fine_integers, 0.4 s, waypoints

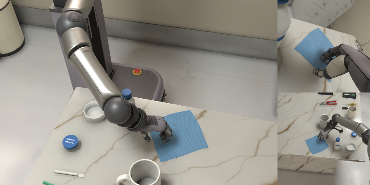R 380 -584 25, 0 0 -100, 85 52 0, 28, tips 12 19 105, 17 60 106, 3 60 105, -10 60 102. Camera 586 -1226 995, -23 62 -75, 96 28 -7
37974,-58432,2467,15353,27363,-32,2830,1238,1880,10494,1722,5954,10581,331,5987,10513,-1029,5975,10222

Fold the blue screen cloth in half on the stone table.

38470,-58131,1718,15095,27509,5,2860,1234,1887,10494,1718,5965,10582,330,5931,10515,-1026,5980,10218
